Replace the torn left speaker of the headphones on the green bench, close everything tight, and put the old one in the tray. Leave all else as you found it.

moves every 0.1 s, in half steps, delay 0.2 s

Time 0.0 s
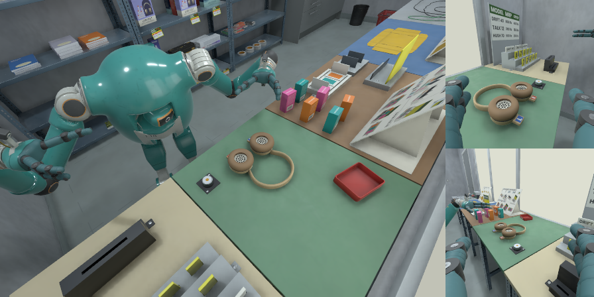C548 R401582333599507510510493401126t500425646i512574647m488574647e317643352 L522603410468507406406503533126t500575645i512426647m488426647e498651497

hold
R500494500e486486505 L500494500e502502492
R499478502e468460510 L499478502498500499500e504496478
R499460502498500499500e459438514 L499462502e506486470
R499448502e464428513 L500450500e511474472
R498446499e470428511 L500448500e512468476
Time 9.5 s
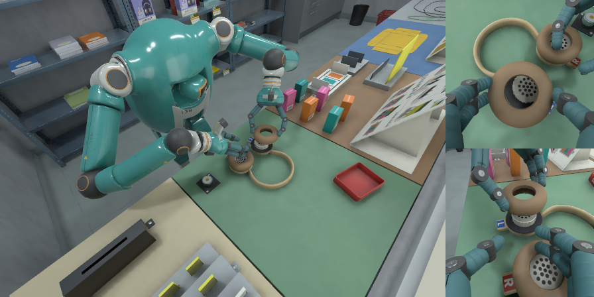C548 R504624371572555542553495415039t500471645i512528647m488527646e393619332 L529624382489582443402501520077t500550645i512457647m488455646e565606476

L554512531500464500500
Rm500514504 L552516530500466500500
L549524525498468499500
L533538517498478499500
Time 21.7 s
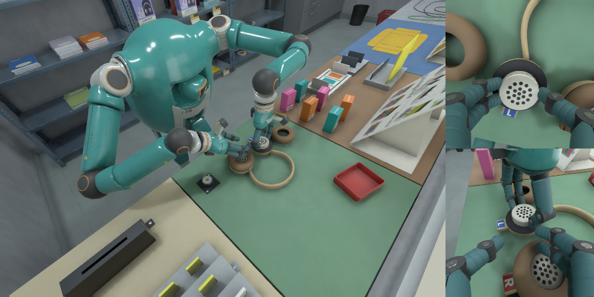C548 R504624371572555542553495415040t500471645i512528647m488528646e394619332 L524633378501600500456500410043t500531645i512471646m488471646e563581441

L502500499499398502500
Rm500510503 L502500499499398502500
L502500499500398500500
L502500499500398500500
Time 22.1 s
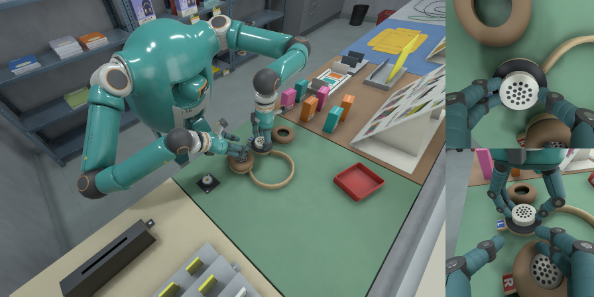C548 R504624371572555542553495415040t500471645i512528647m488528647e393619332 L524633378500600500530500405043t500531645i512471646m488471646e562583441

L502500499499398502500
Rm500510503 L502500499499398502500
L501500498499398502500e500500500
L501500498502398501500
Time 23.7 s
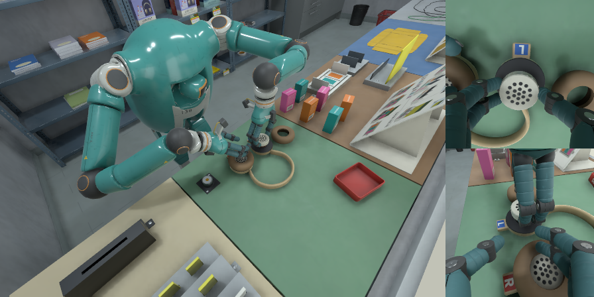C548 R504624371572555542553495415040t500471645i512528647m488528646e393619332 L524629378501600500573500568043t500530645i512470646m488471646e562585441

hold
R500522500 L525490507495504497500
R500506500505500514500t500498500i500502500m500512503 L549478517488508491500
R504486501498500522500 L570476526482512483500
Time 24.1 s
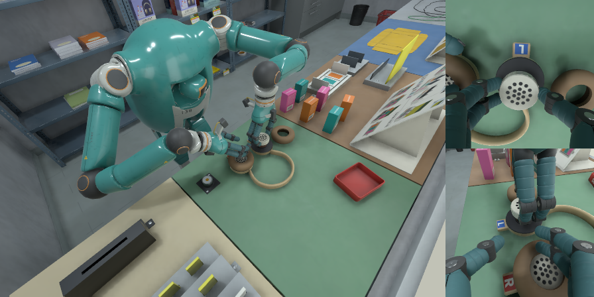C548 R504624371572555542553495415040t500471645i512528647m488529646e393619332 L524628378501600499574500568043t500530645i512470646m488471646e562584441

R508470500491500529500 L577484530479516478500
R517468505484500531500m500502500 L581486531477518477500
R524484512481500532500m500493498 L580488533477518476500
R529494516481500532500m500492498 L580488533478516474500
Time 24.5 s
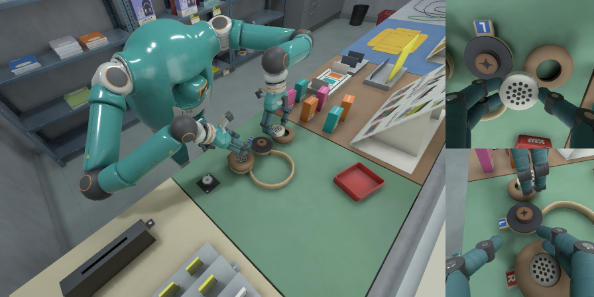C548 R505620371562568539553499415048t500469645i512530647m488539649e401613327 L539623384513598485580499560043t500530645i512470646m488471646e568581454

R529498514479500532500m500494498 L577488530480516474500
R531500514479500532500m500497499 L567492528481514477500
R531502514479500532500 L552494522486510482500
R531502514479500532500 L530498512492506490500
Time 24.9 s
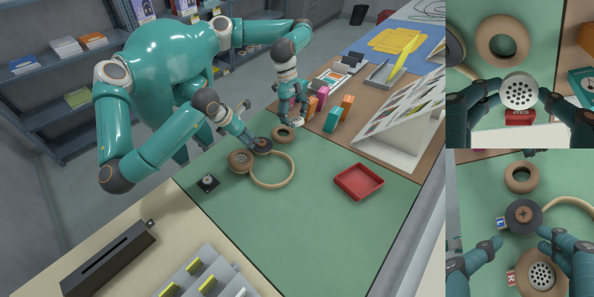C548 R511619374544586527553499415044t500469645i512530647m488531647e422602325 L557620390528590467586492550043t500530645i512470646m488471646e572578474

R531504514479500532500 L510500503
R531514514479500532500
R533520517479500532500e581454539
R533526517482500530500e574448542
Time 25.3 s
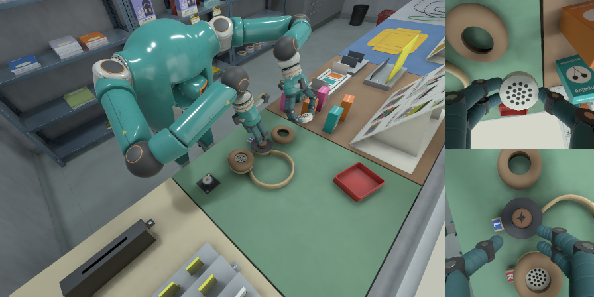C548 R516620376525596514553498415044t500469645i512530647m488531647e443592329 L562619392532586461587489547043t500530645i512470646m488471646e572576484

R529526514483502527500e562452541
R517518506490502516500e537472526
Le500494500
hold
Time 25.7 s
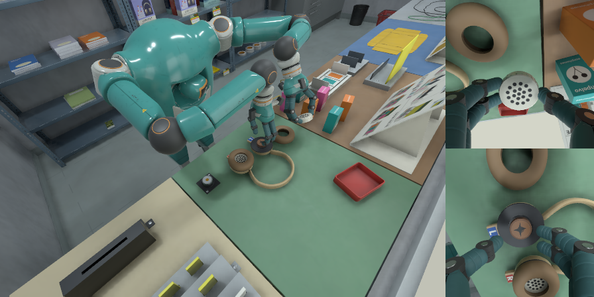C548 R523625379502600498553497415044t500469645i512530647m488531647e459582339 L562619392532586461587489548043t500530645i512470646m488471646e572576484

hold
hold
hold
L499502502
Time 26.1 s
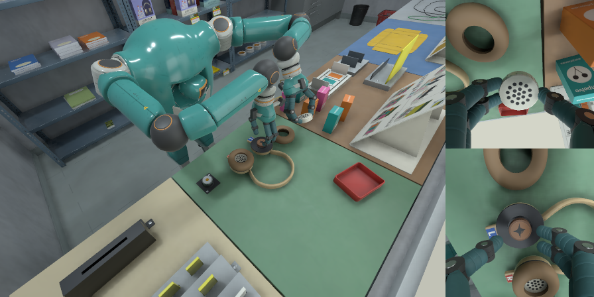C548 R523626379501600498553498415044t500469645i512530647m488531647e460580340 L562619392532586461587489548043t500530645i512470646m488471646e572575484

hold
L499502502
hold
hold
hold
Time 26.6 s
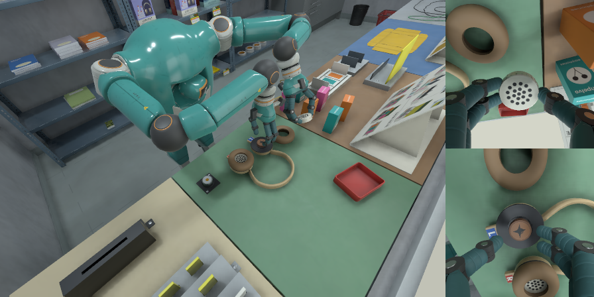C548 R523626379501600498553498415044t500469645i512530647m488531647e460580340 L562619393532586461587489548043t500530645i512470646m488471646e572575484

R502516501
R503532503
R503536503
R502526501t500504500i500495500m500496500
R502516501t500510500i500489500m500489500
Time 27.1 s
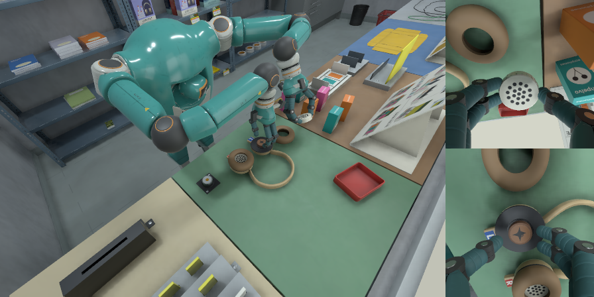C548 R523628379501600498553498415044t500469645i512530647m488531647e460582340 L562619393532586461587489548043t500530645i512470646m488471646e572575484

R500510500t500505499i500496499m500496499
Rt500511497i500491498m500491498
Rt500512496i500490497m500490497
Rt500512497m500489498
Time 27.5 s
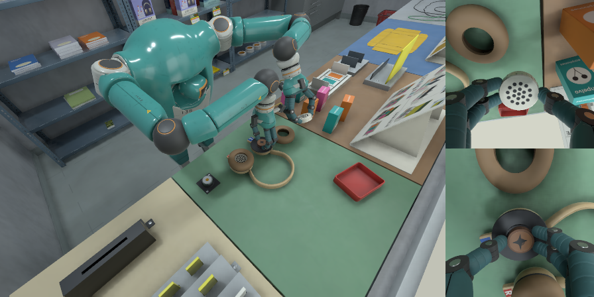C548 R524632380502600498553497415031t500476645i512523647m488524647e460584340 L562619393532586461587489548043t500530645i512470646m488471646e572575484

Rt500512496i500490497m500489497
Rt500513496i500489497m500488497
Rt500514496
Rt500515495i500488497m500487497
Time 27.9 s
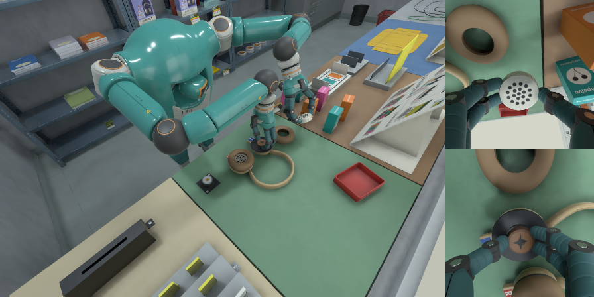C548 R524632380502600498553497415027t500478644i512521646m488523646e460584340 L562619393532586461587489548043t500530645i512470646m488471646e572575484

R500498500
R500490500t500517494i500486496m500485496
R500482500
R501476496
R503472482
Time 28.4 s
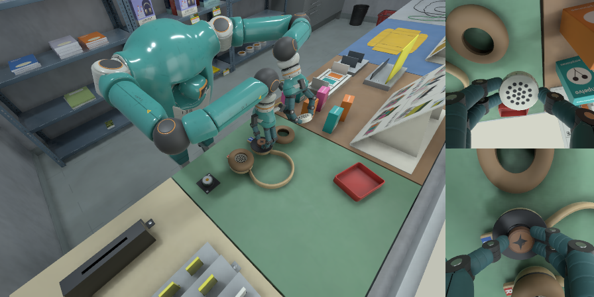C548 R524631380501600498553498415027t500478644i512521646m488522646e460584340 L562619393532587461587489548043t500530645i512470646m488471646e572576484

R507470465
R512480439
R517494418
R518504406 Lt500464485m500529489
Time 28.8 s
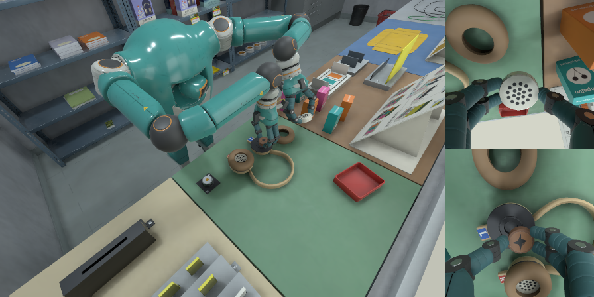C548 R525626376501600498553498415027t500478645i512521646m488522646e460581339 L562619393532586461587489548043t500530645i512470646m488471646e572575484

R517514409
R513534435
R508552463
R504550485
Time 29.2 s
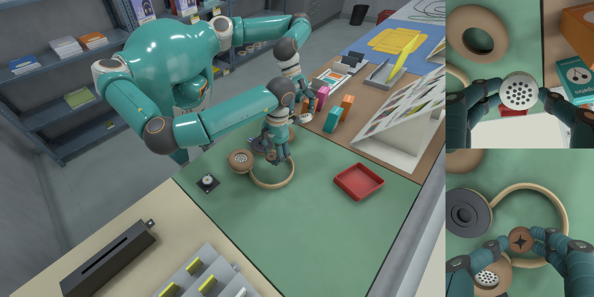C548 R529626357501600498553498415027t500478645i512521646m488522646e457580337 L562619393532586461587489548043t500531645i512470646m488471646e572575484

R501534496t500513496i500490497m500489497
R499520502t500505499i500497499m500496499e496504499
R499510502t500499500i500501500m500501500
Rt500498500i500502500m500502500
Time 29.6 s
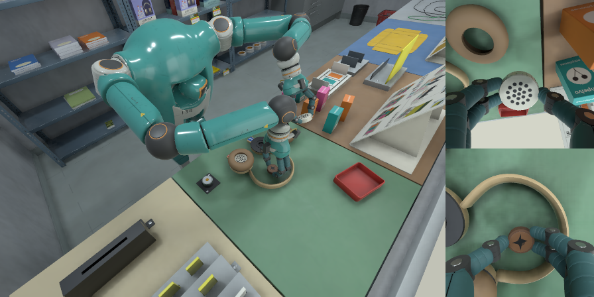C548 R530636352501600498553498415027t500478645i512521646m488522646e456584337 L562619393532586461587489548043t500531645i512470646m488471646e572576484

Rt500497500i500503500m500503500
Rt500496500i500504500m500504500
Rt500494500i500506500m500505500
Rt500496500i500505500
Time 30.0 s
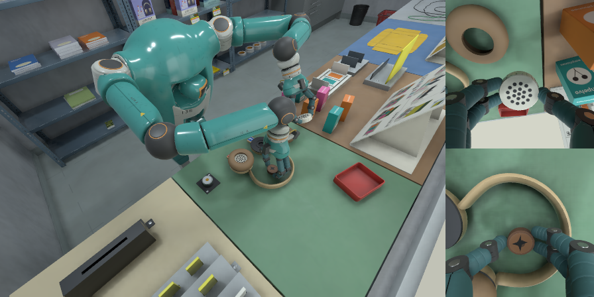C548 R530637352501600498553498415033t500474645i512524646m488525647e456584337 L562619393532587461587489548043t500531645i512470646m488471646e572575484

R500498500i500504500
R500492500t500499500
R500480500
R500462500
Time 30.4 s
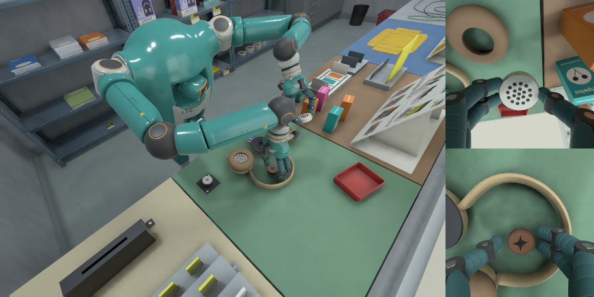C548 R530637353501600498553498415043t500470645i512529646m488529647e456584337 L562619393532586461587489548043t500531645i512470646m488471646e572575484

R496448499
R482444497
R460452494
R427472487
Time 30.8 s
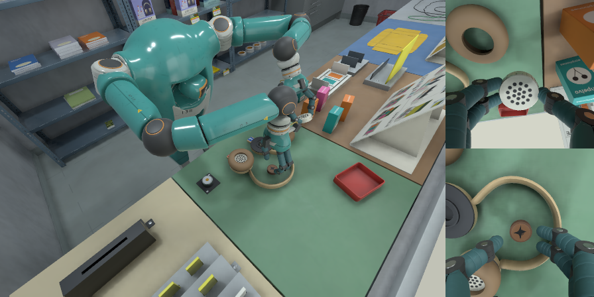C548 R529628352501600498553498415043t500469645i512530646m488530647e456580336 L562619393532586461587489548043t500531645i512470646m488471646e572575484

R403492483
R393500483e403504450
R392500485e402498456
R392500485
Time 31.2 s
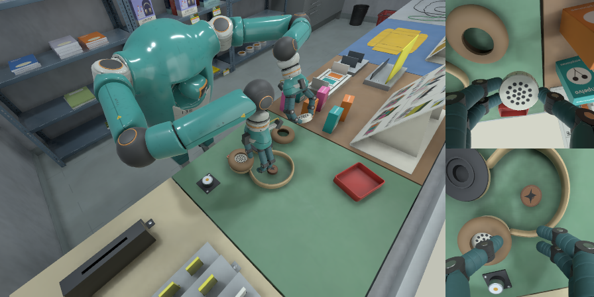C548 R513623349502600497553497415043t500469645i512530646m488530647e444579328 L562619393532586461587489548043t500531645i512470646m488471646e572575484

R392506485t500498500i500502500m500502500
R393512483
R403520485
R424520489
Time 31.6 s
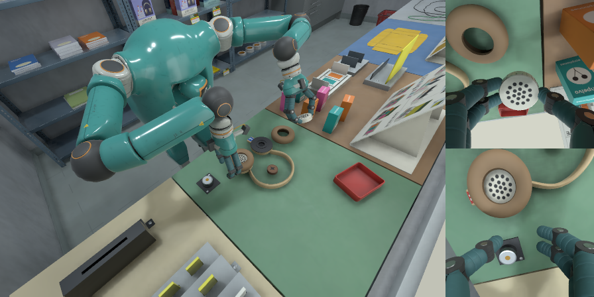C548 R489624345502600497553497415045t500468645i512531646m488530647e422579320 L562619393532586461587489548043t500531645i512470646m488471646e572576484

R449514491
R476508496
hold
hold
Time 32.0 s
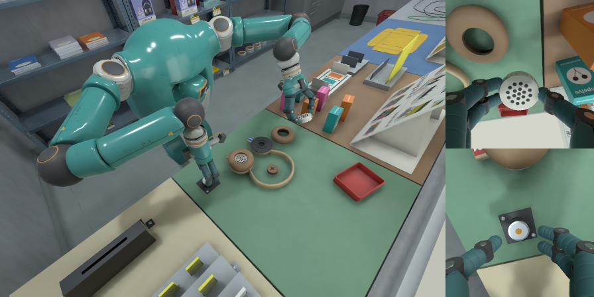C548 R475627343501600498553497415047t500468645i512532646m488531647e405579318 L562619393532586461587489548043t500531645i512470646m488471646e572576484

hold
R500518500
R502536501
R502540501
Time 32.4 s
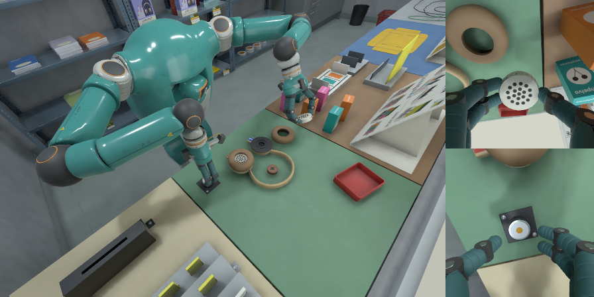C548 R475628343501600498553498415047t500468645i512532646m488531647e404579318 L562619393532586461587489548043t500531645i512470646m488471646e572576484

R502530501t500504500i500496500m500496500
R501520502t500511500i500488500m500488500
R500510500t500511500
R500504500t500502500i500498500m500498500
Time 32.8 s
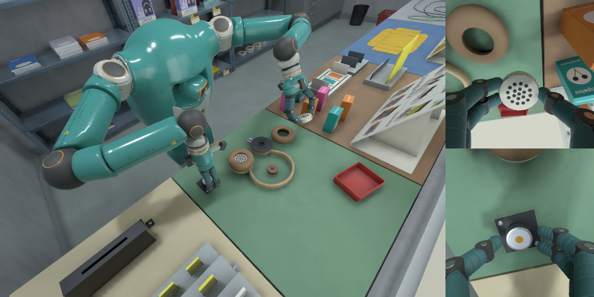C548 R475635343501600498553498415043t500470645i512530646m488529647e404583318 L562619393532586461587489548043t500531645i512470646m488471646e572576484

Rt500507498i500495499m500495498
Rt500515494i500490496m500489496
Rt500519493i500487495m500486495
Rt500517494i500488496m500487496
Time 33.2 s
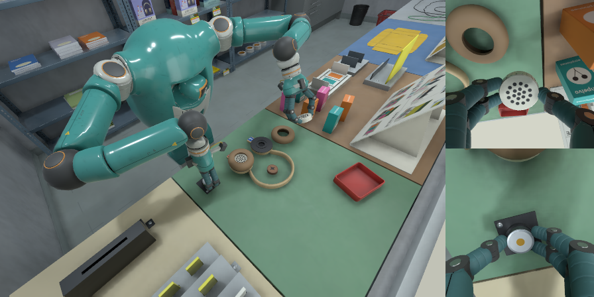C548 R475636343501600498553498415029t500477645i512522646m488522646e404584318 L562619393532586461587489548043t500531645i512470646m488471646e572576484

Rt500518494i500487496m500486496
R500498500
R500492500
R501484498
R501480498
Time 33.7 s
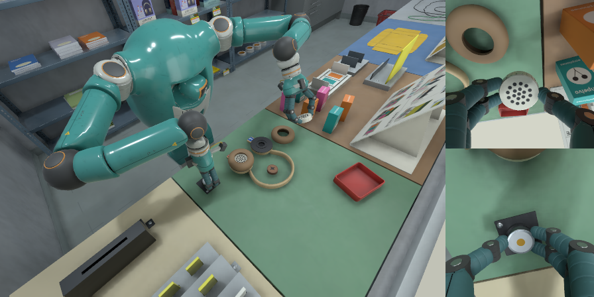C548 R475636343501600498553498415027t500478645i512522646m488522646e404584318 L562619393532586461587489548043t500531645i512470646m488471646e572576484

R500474500
R501456502
R507438506
R532442521
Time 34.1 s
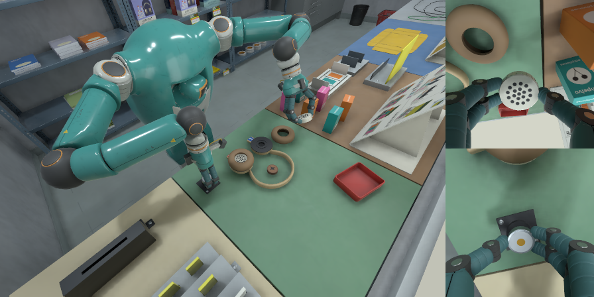C548 R475632343501600498553498415027t500478645i512522646m488522646e404582318 L562619393532586461587489548043t500531645i512470646m488471646e572576484

R558458540e578484504
R575480553e593480510
R584494559e599478517
R585500561e599488524
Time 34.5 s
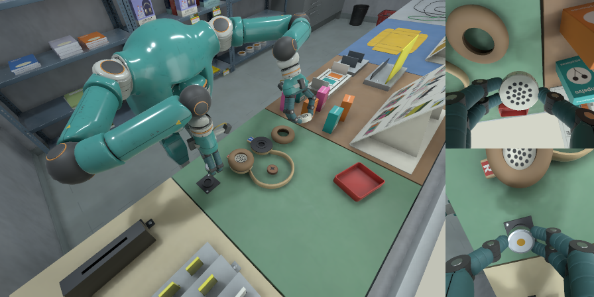C548 R481621348501600498553498415027t500478645i512522646m488522646e413577318 L562619393532586461587489548043t500531645i512470646m488471646e572576484

R584500559
R584502559
R584500559
R582500558
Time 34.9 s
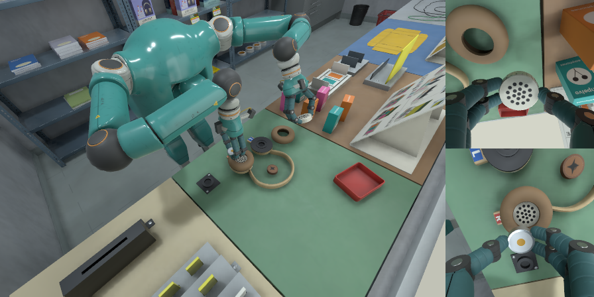C548 R499620361500600498553498415027t500478645i512522646m488522646e435574323 L562620393532587462587489548043t500531645i512470646m488471646e572576484

R579502555
R564508548
R547518535
R530528520
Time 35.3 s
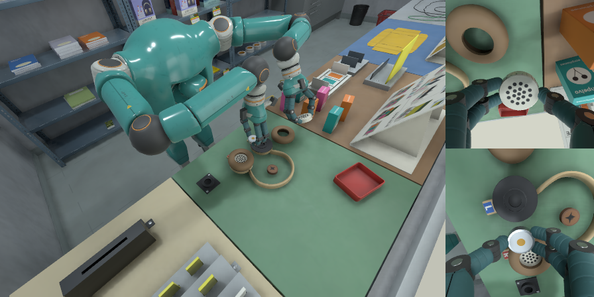C548 R517620374500600498553498415027t500478645i512522646m488522646e454574334 L562619393532586461587489548043t500531645i512470646m488471646e572575484

R516534510
R505524503
hold
R500500500
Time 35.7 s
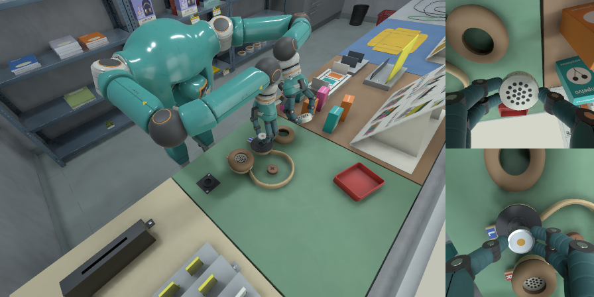C548 R524625379501600498553498415027t500478645i512522646m488522646e461577340 L562619393532586461587489548043t500531645i512470646m488471646e572575484

hold
R500502500
R498512501
R497524503
R497524503
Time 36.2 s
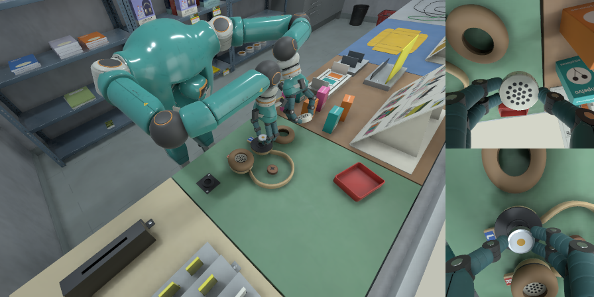C548 R524626379501600498553498415027t500478645i512522646m488522646e461578340 L562619393532586461587489548043t500531645i512470646m488471646e572575484

R498518501
R500514500
R500512500e500500500
hold
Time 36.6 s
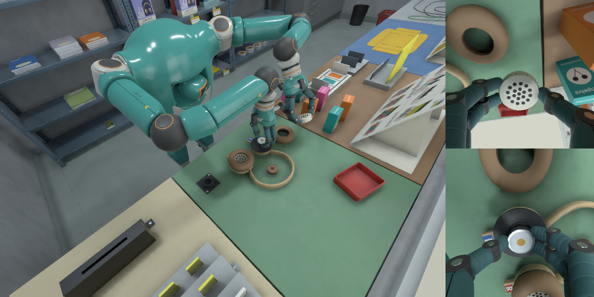C548 R524631380501600498553498415027t500478645i512522646m488522646e460581340 L562619393532586461587489548043t500531645i512470646m488471646e572575484

R500502500
hold
hold
Rt500509497i500493498m500493498
R500502500t500499500i500499500m500499500
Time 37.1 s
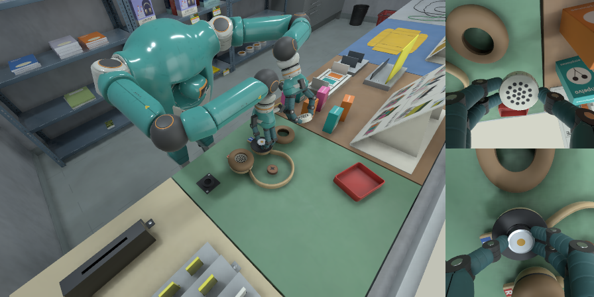C548 R524632380501600498553498415028t500477645i512522646m488522646e460581340 L562619393532586461587489548043t500531645i512470646m488471646e572575484

Rt500499500i500501500m500501500
Rt500498500i500503500m500503500
Rt500497500i500504500m500504500
Rt500494500i500506500m500506500
Rt500493500m500507500
Rt500493501i500504501m500507501
